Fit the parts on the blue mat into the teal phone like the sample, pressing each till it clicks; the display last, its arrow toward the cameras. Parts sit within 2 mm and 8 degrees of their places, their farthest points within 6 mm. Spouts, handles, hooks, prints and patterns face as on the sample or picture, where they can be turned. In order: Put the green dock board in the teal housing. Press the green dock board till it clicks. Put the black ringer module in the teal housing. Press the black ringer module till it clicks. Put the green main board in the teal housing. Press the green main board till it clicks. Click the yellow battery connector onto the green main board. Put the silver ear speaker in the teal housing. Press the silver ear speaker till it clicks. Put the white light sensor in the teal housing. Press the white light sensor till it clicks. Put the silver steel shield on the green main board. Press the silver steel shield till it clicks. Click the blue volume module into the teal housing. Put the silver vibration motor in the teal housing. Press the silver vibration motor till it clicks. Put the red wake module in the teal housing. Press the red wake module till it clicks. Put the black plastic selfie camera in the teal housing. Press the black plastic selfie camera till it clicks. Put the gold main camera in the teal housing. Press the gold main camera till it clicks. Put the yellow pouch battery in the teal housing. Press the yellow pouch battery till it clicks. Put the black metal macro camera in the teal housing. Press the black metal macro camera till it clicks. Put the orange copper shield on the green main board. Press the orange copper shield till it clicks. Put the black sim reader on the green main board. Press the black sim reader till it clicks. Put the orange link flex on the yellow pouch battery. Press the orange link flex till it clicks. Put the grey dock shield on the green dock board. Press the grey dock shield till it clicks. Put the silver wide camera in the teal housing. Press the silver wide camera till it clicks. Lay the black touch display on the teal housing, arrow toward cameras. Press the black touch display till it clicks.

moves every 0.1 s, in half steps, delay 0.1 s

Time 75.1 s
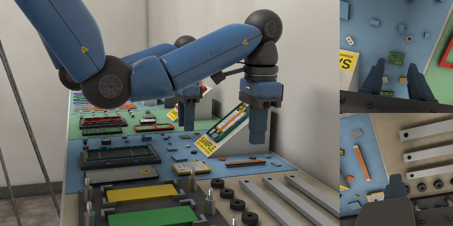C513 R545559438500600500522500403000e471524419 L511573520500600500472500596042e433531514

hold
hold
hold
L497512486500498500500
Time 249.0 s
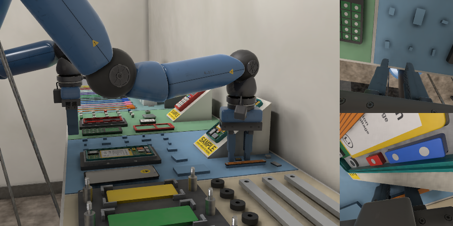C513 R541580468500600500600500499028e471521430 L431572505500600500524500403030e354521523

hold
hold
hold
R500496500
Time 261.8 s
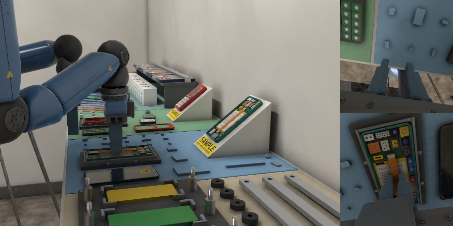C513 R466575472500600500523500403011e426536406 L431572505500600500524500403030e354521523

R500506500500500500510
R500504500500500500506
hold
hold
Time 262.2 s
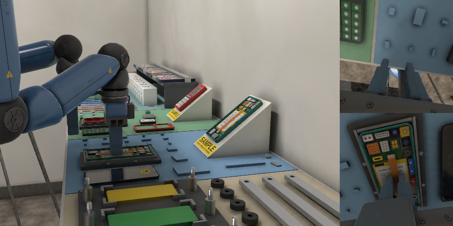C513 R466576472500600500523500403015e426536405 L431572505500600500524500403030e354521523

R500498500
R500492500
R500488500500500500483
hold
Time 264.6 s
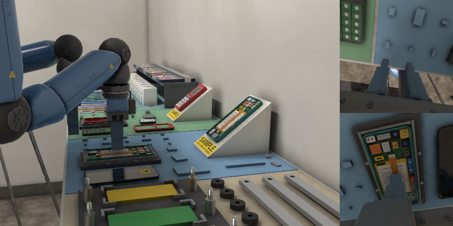C513 R467573472500600500523500403000e427536407 L431572505500600500524500403030e354522523

R583498493500496500500
R597500490500496500500
R601500489500494498500
R601500491500494498500
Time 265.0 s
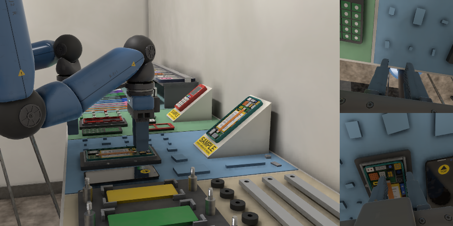C513 R484572470499600500526500403036e432536413 L431572505500600500524500403030e354521523

R601498491498494498500
R601498489498494498500
R601500489500494500500
R601500491500494500500
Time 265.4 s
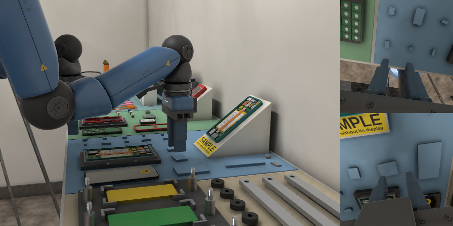C513 R506572467500600500531500405036e445533421 L431572505500600500524500403030e354521523

R601500491500496498500
R601498491500496498500
R601498489500494498500
R601498489500494498500
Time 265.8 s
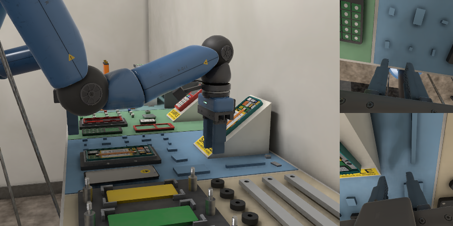C513 R528572465499600500534500406036e460528426 L431572505500600500524500403030e354521523

R599500491500494498500
R595502492500494498500
R585504492500496500500
R563506494500498500500
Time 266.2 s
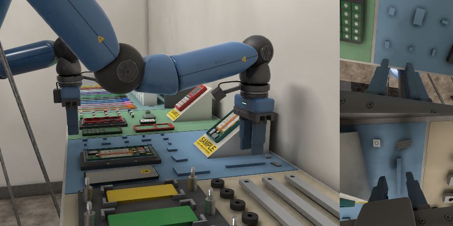C513 R550572462500600500539500408036e477517429 L431572505500600500524500403030e354521523

R540506499500498498500
R518502499
hold
R500500500
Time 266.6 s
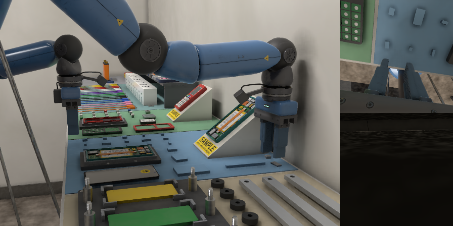C513 R560573461499600500540500408036e486509431 L431572505500600500524500403030e354521523

hold
hold
R502502502502500494500
R506502504505500488500
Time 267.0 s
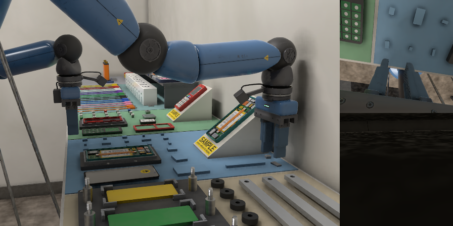C513 R560573461500600500540500408036e486510431 L431572505500600500524500403030e354521523

R512504505507500482500
R514504507512500477500
R516504507512500475500
R514504507510500477500
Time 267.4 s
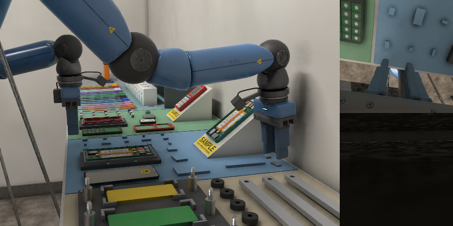C513 R562574462513599505540500408036e481515429 L431572505500600500524500403030e354521523

R512504505509500483500
R508506503507500488500
R504514502502500494500
R502522502
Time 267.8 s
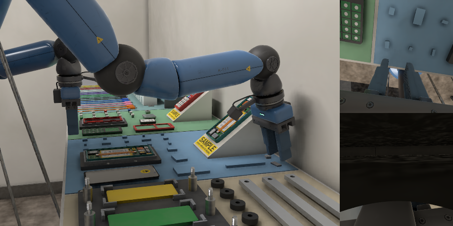C513 R565575463526596511540500408036e475519426 L431572505500600500524500403030e354521523

R500520500
R500510500
R500504500
hold
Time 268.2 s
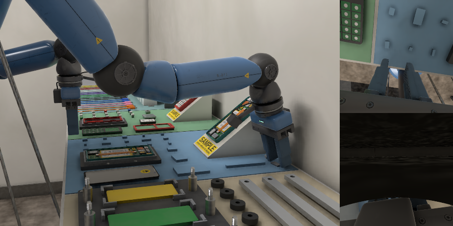C513 R565579463527596511540500408036e475519426 L431572505500600500524500403030e354521523

hold
R500498500500500500464
hold
hold
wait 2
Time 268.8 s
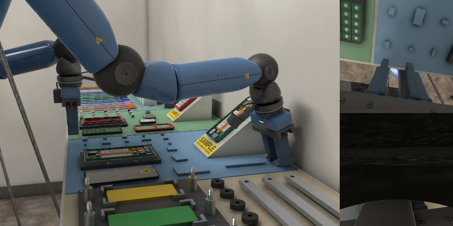C513 R565579463527596511540500408025e475519426 L431572505500600500524500403030e354521523

hold
hold
R498490500
R496482500
R488486499
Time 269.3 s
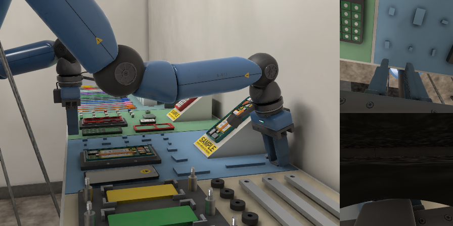C513 R565578463527596511540500408025e475520426 L431572505500600500524500403030e354521523

R474494498
R460500499
R448500501
R438500500
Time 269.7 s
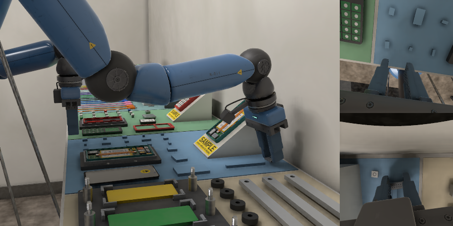C513 R560577463527596511540500408025e470523425 L431572505500600500524500403030e354521523

R434500500
R434500500
R434500500
R434502500
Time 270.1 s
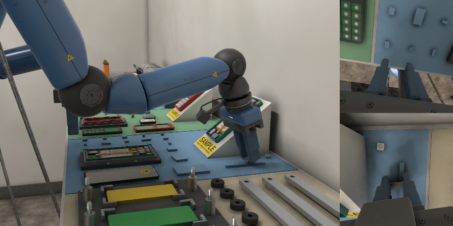C513 R546576463527596512540500408025e458529422 L431572505500600500524500403030e354521523

R436502500
R438500502
R446500500
R458500499
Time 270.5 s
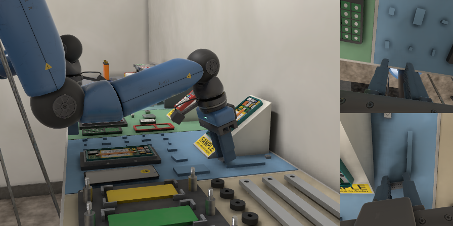C513 R532577463527596511540500408025e447533418 L431572505500600500524500403030e354521523

R472502500
R488510501
R498518500500500500510
hold
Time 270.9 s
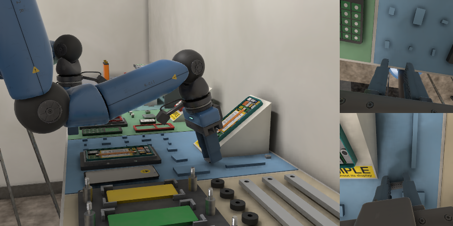C513 R525577464527596511540500408025e442534416 L431572505500600500524500403030e354521523

R500504500
hold
R500498500
R500484500
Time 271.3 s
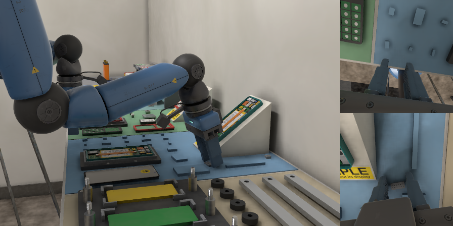C513 R525579464527596511540500408035e442535416 L431572505500600500524500403030e354521523

R500472500
R500478500498500506500
R500490500495500512500
R500496500493500518500
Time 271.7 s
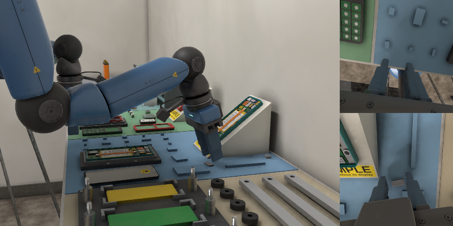C513 R525575464525596511540500408035e443534417 L431572505500600500524500403030e354521523

R500496500490500523500
R502494500488500525500
R500492500488500523500
R500494500491500517500
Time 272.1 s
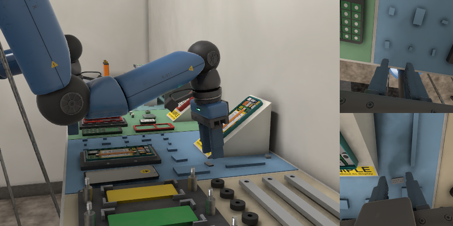C513 R525574464510599504540500408035e452531422 L431572505500600500524500403030e354521523

R498496500495500512503
R496498498498500506500
R494500498
hold
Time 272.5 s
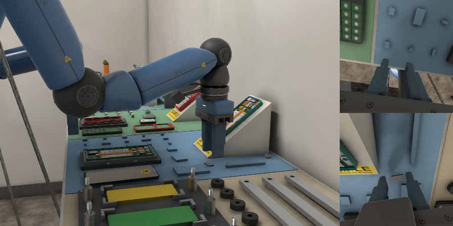C513 R525573463500600500540500408038e457529424 L431572505500600500524500403030e354521523

hold
hold
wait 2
R498514498
R498528498
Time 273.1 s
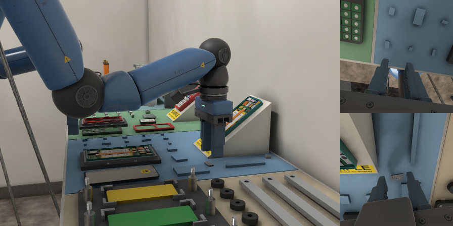C513 R524574463500600500540500408038e456529424 L431572505500600500524500403030e354521523

R498528498
R500522500
R500514500
R500506500
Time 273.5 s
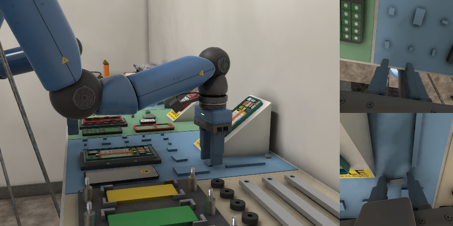C513 R524579463500600500540500408038e455530424 L431572505500600500524500403030e354521523

hold
hold
R500500500500500500462
hold
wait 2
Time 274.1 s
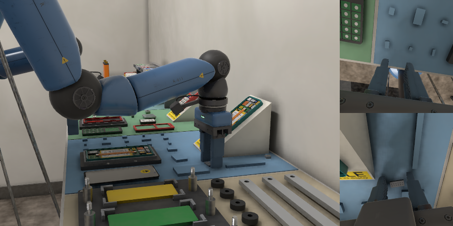C513 R524580463500600500540500408038e455530423 L431572505500600500524500403030e354521523

hold
hold
R500496500
R500480500
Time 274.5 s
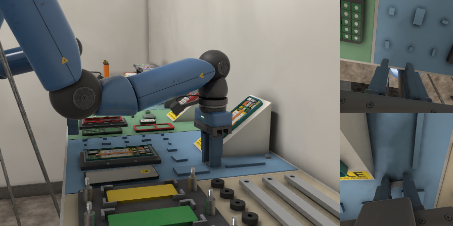C513 R524580463500600500540500408025e455530423 L431572505500600500524500403030e354521523

R496466500
R482466501500502500500
R462474501
R438482502500504500500
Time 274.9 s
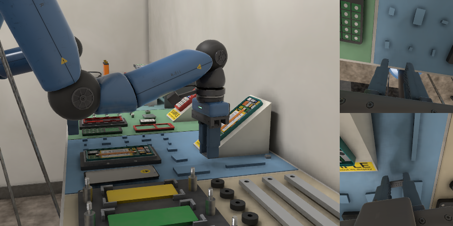C513 R521574463500600500539500408025e455530423 L431572505500600500524500403030e354521523

R420490503500506500500
R408496504500506502500
R402500504500506502500
R399500505500506502500
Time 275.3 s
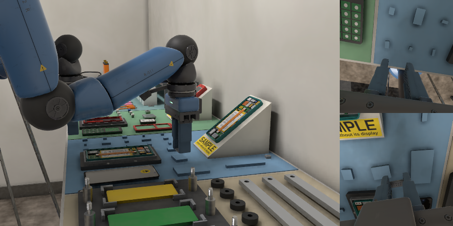C513 R503572464500600500535500406025e443534419 L431572505500600500524500403030e354521523

R399500505500506502500
R400500503500508502500
R402500504500508500500
R401500506500506500500
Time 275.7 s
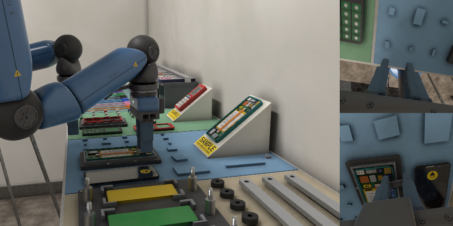C513 R481572466500600499530499405025e431536411 L431572505500600500524500403030e354521523

R401502506502506502500
R408502504502506502500
R418502505500506502500
R438504504
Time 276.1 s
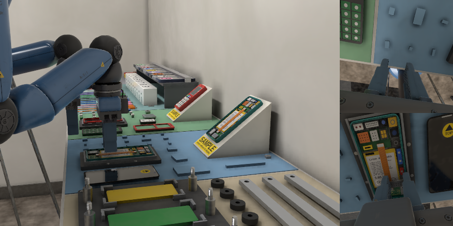C513 R461572467500600500526500403025e423536401 L431572505500600500524500403030e354521523

R460506503500502502500
R480504503
hold
hold
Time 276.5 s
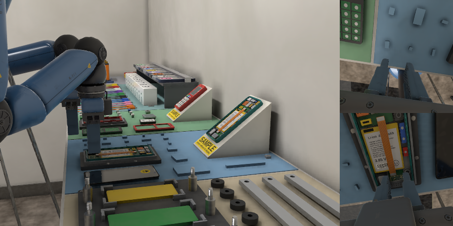C513 R453573467500600500524500403025e422536397 L431572505500600500524500403030e354521523

hold
R500506500
R500512500
R500512500
R500510500
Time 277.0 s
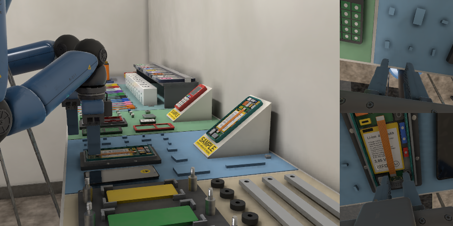C513 R453574467499600500524500403025e422536397 L431572505500600500524500403030e354521523

R500508500
R500504500500500500510
R500502500500500500506
hold
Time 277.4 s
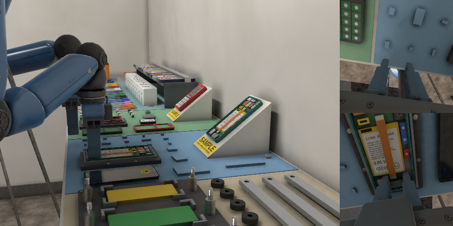C513 R453576467499600500524500403025e422536397 L431572505500600500524500403030e354521523

hold
hold
hold
hold
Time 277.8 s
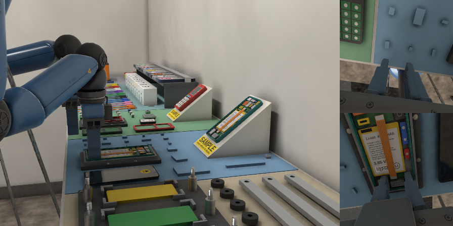C513 R453576467499600500524500403031e422536397 L431572505500600500524500403030e354521523

R500494500
R500490500500500500469
R502492500
R502498500
hold
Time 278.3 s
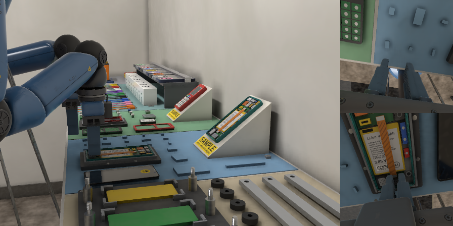C513 R453575467499600500524500403002e422536397 L431572505500600500524500403030e354521523

R500502500
R500504500
R500506500
R500510500
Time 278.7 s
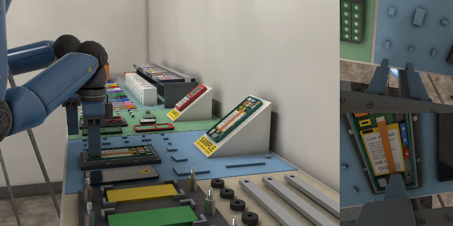C513 R453575468499600500524500403000e422536397 L431572505500600500524500403030e354521523

R500514500
R500518498
R500524498
R500524498
